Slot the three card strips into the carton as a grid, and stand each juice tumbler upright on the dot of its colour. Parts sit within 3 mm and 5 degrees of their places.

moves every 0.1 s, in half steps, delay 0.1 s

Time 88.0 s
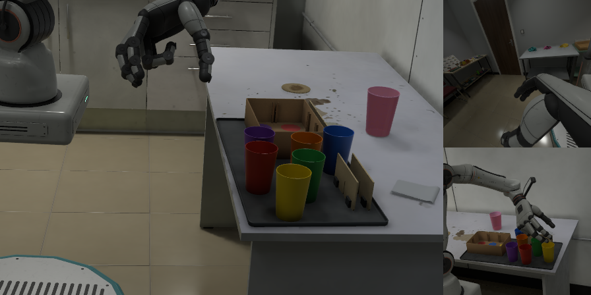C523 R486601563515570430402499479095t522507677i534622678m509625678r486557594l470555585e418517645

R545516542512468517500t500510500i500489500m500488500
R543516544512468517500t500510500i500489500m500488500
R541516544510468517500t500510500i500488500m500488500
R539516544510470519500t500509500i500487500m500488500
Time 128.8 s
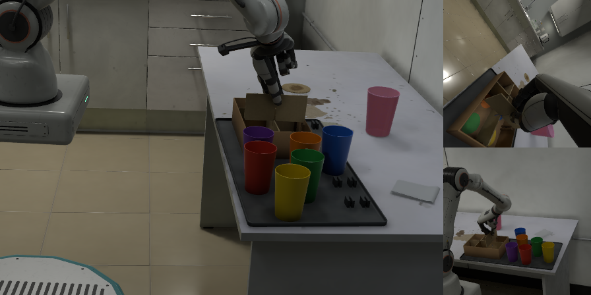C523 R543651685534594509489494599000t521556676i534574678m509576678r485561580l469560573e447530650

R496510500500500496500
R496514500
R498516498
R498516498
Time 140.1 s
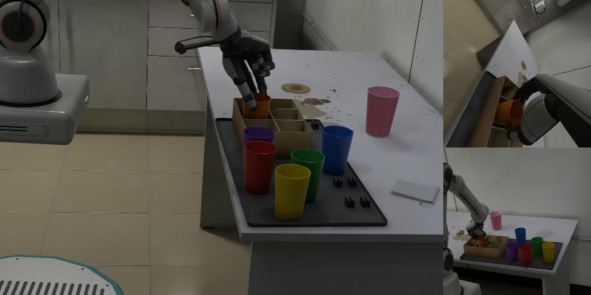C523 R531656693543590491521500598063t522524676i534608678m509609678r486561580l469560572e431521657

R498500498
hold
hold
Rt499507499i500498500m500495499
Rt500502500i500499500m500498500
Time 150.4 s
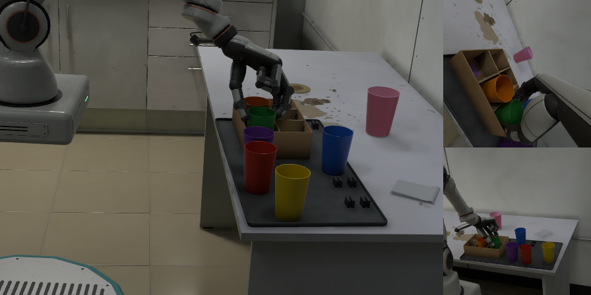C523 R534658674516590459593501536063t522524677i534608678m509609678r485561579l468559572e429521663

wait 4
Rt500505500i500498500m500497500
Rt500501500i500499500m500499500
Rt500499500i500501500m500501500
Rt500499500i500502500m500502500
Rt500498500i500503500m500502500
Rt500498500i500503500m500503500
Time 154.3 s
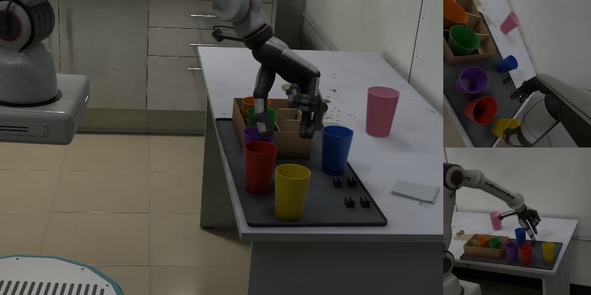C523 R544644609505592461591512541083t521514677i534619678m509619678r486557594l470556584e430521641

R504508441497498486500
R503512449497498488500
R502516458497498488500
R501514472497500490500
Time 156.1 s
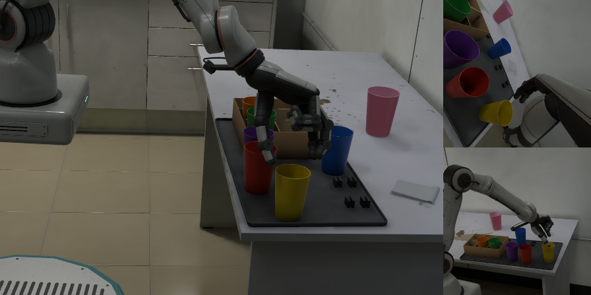C523 R546650591518589459591501542083t521514677i534619678m509619678r486557594l470556584e433524634

R498540500
R498534500
R498526500
R498512500
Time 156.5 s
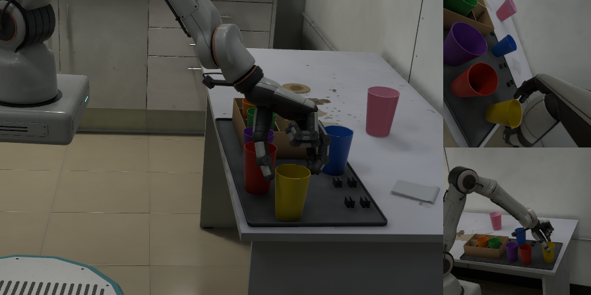C523 R546658592518590460591500542083t521514677i534619678m509619678r486557594l470556584e438527632

hold
hold
Rt500503500i500498500m500497500
Rt500508500i500492500m500491500
Rt500512500i500488500m500487500
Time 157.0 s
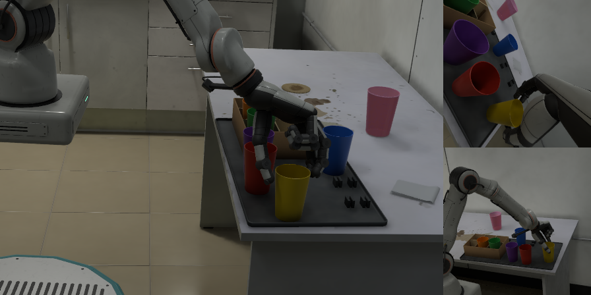C523 R546659592518590460591500542083t521515677i534619678m509618678r486557594l470556584e439527632

Rt500511500i500488500m500494500
Rt500498500i500494500
Rt500500499i499499500m500497499
Rt501505499i499498499m500495498r500500498l500500498
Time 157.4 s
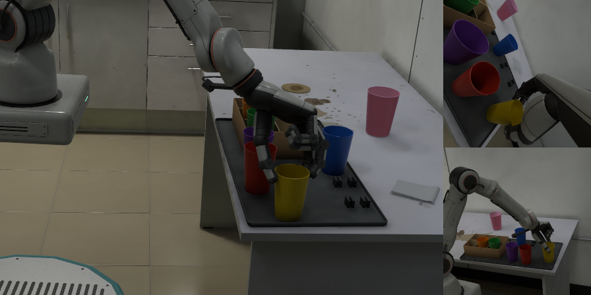C523 R546659592518590460591500542066t521522677i534608679m509610679r486557594l470556584e439527632

Rt501511499i499497499m500495498r500500496l501500496
Rt501511499m500495499r500500496l501501496
Rt500511499i500496499m500495499r500500496l501501496
Rm500494499r500500496l501501496
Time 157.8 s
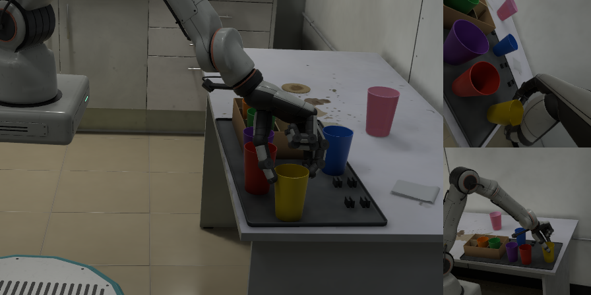C523 R546659592518590460591500542064t522523676i534608678m509608678r486557590l470556581e439527632

Ri500495500r499500496
Rr499501496l500501497
R498494500r500501496l500501497
R498476500
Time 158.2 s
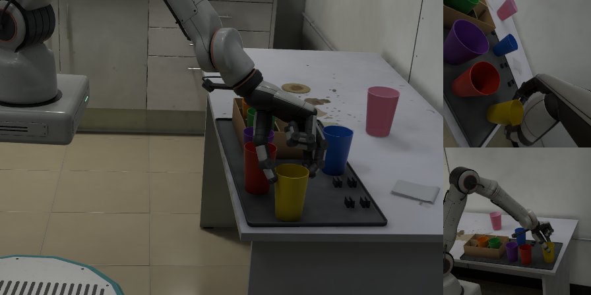C523 R546659592518590460591500542063t522523676i534607678m509607678r486557585l470557577e439527632

R498452502500498500500r500501497l500501497
R499430508
R497418514500496500500r499502498l500501498
R500414534500490500500
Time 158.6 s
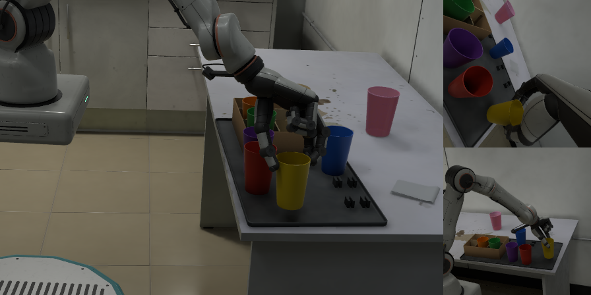C523 R546650592519590460590500543063t521523676i534607678m509607678r486558581l469559573e434524634

R502414558500484500500
R502430580500478502500r500502499
R504450596500474502500
R505470604500472502500
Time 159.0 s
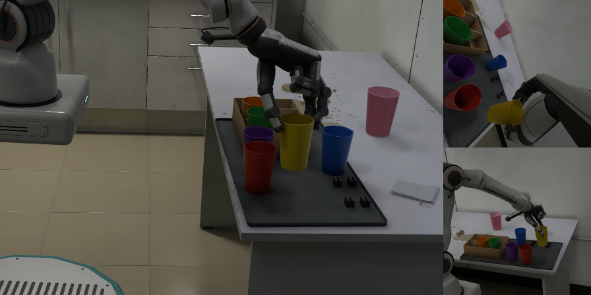C523 R547633604524589462585500553063t521523676i534607678m509607678r486560580l469559572e425519640

R505482608502470500500
R508492612502468500500
R508500612502468500500
R508506612502468500500
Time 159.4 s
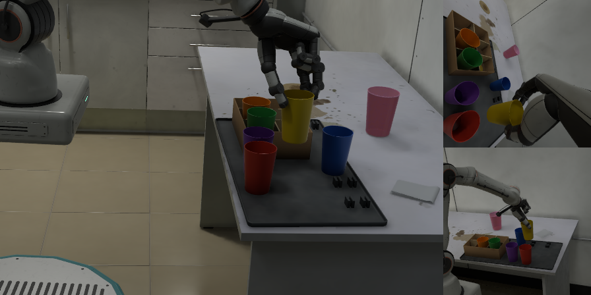C523 R549628627531589467572501570063t521523676i534607678m509607678r486561580l469559572e422518645

R507508610502468500500
R507510610502468500500
R507512610504468500500
R507516610504468500500
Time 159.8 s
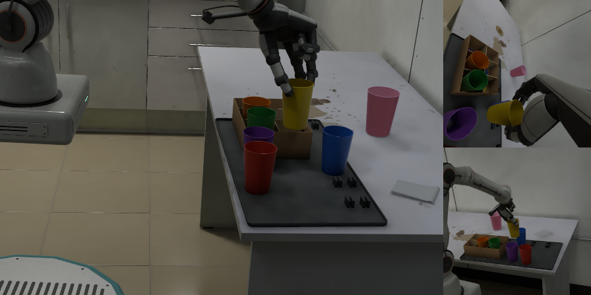C523 R551630651537589475554501584063t521523676i534607678m509607678r486561580l469559572e425518648

R509520604502470500500
R507522582502476500500
R504524554504484500500
R501518528504490500500
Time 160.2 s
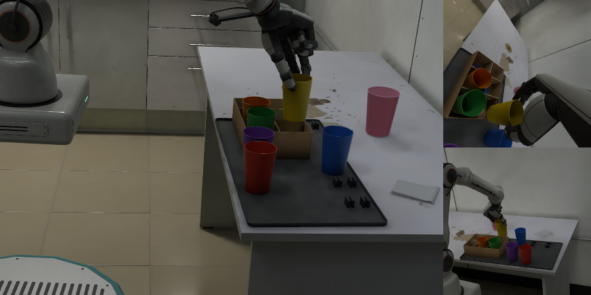C523 R554634672541590483535501594063t521523676i534607678m509607678r486561580l469559572e431521652

hold
hold
R498498498
hold
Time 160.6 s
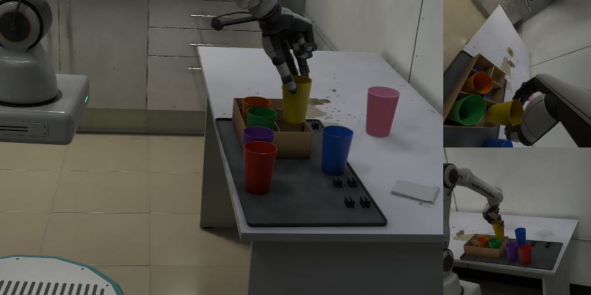C523 R554637676542590486531500595063t521523676i534607678m509607678r486561580l469559572e433522652

hold
R498498498
hold
R498498498
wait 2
R498516498500500502500
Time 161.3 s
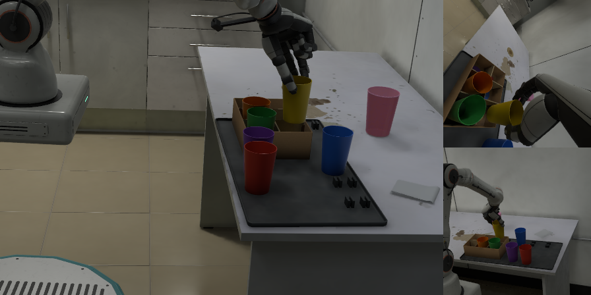C523 R554637676542590487531500595063t521523676i534607678m509607678r486561580l469559572e433522652

R498534498
R500556498498500502500
R500568498498500502500
R498566500
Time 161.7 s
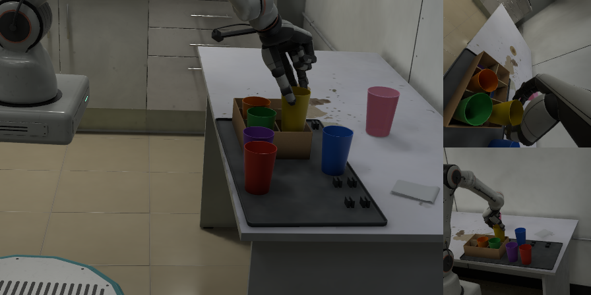C523 R554646676540591486531501595063t521523676i534607678m509607678r486561580l469559572e438524652

R496552498
R496536498
R498524498
R500512500
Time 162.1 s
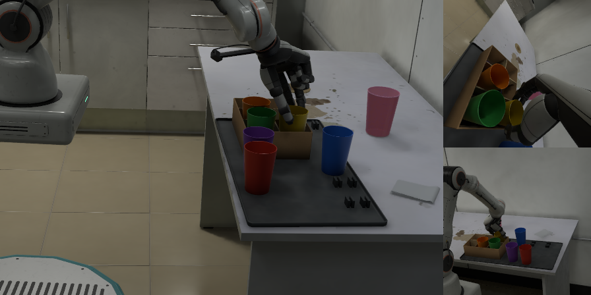C523 R554657676539591486531501595063t521523676i534607678m509607678r486561580l469559572e444528652

hold
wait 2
Rt500505500i500498500m500498500
Rt499500500i500499500m500499500
Rt500499500i500501500m500501500
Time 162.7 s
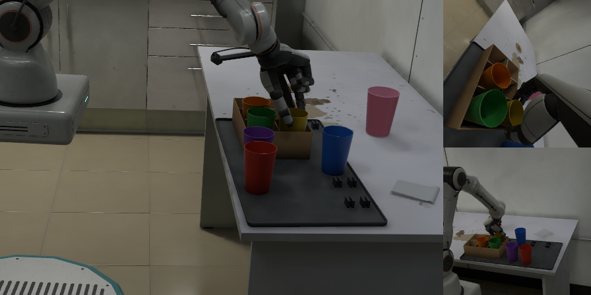C523 R554658676540591486531501595063t521523676i534607678m509607678r486561580l469559572e445529652

R498498498t500499500i500502500m500502500
Rt500499500i500503500m500502500
Rt500498500i500503500m500503500
Rt500493500i500508500m500507500r500497504l501498505
Rt500495500m500507500r500496505l500498504
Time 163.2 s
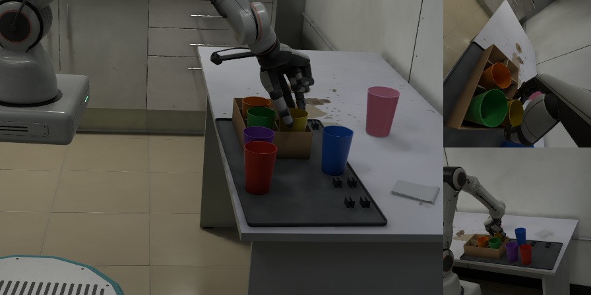C523 R554658676540591486531501595070t521519677i534611678m509611678r486561580l469559572e445529652

Rt500498500r500498509l501498508
Rr500500506l500499505
Rr500500503
Rr500500503l500500502
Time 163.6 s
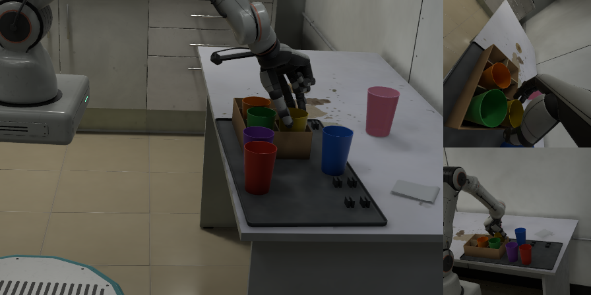C523 R554658676540591486531501595080t521516677i534617678m509617678r486558589l469556580e445529652

Rl501500502
Rr500500503l501500502
Rr500500503l501500502
R498486498r500499502
R500466498l500499502
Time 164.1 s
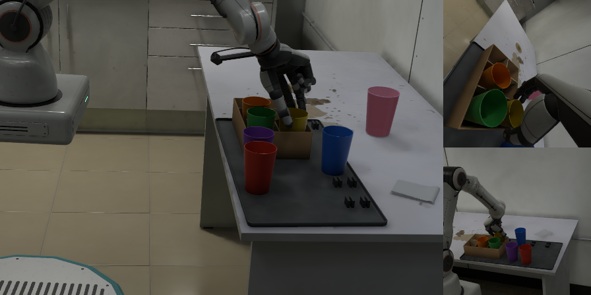C523 R554658676540591486531501595080t521516677i534617678m509617678r486558593l470556583e445529652

R512450485500504500500t501498500i500502500m500502500
R534444462500510500500
R554454442502514498500t500498500
R567468431502516498500
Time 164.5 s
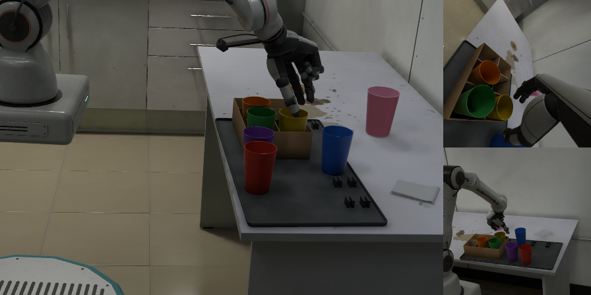C523 R559648671539591484535501594083t522514677i534619678m509619678r486557594l470555585e442527651

R571484426500516498500
R571492428498516496500
R558504440498514496500
R536514462500510496500
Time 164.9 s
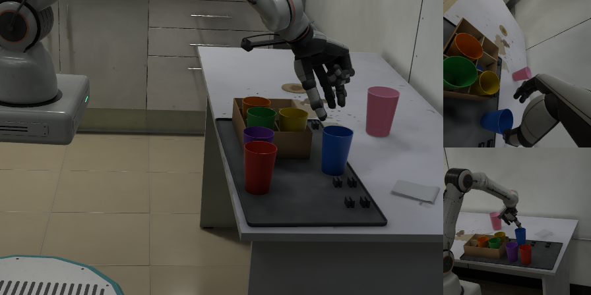C523 R574645655538590480546501589084t521514677i534619678m509619678r486557594l470555585e449532647

R516516482
R503508494
hold
hold
